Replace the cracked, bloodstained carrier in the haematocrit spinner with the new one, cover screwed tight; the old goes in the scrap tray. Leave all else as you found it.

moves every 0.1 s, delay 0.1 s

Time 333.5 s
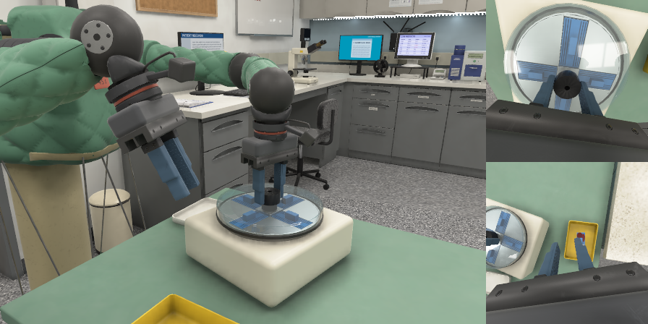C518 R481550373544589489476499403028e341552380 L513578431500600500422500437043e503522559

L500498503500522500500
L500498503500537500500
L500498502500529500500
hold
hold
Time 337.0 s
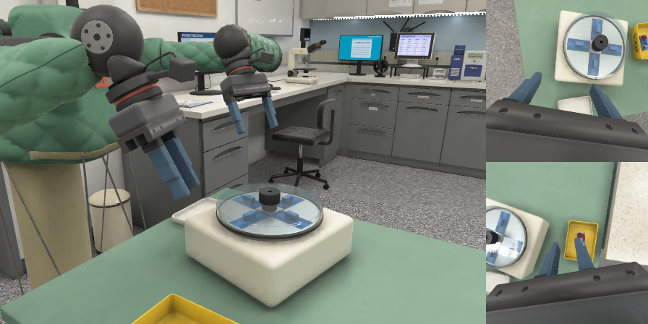C518 R481550373544589488476499403028e341552381 L510551471529588463420501440088e521513614

hold
hold
hold
hold
hold
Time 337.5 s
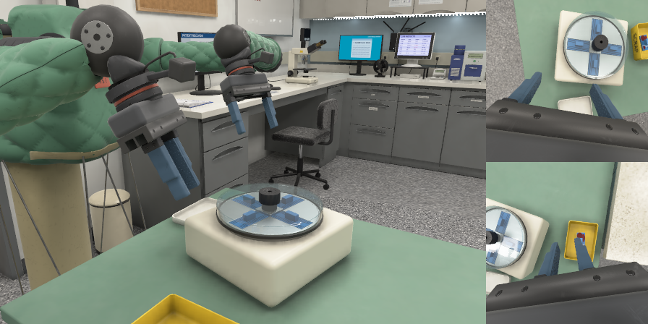C518 R481550373544589489476499403028e341552381 L510551471529588463420501440088e521513614

done
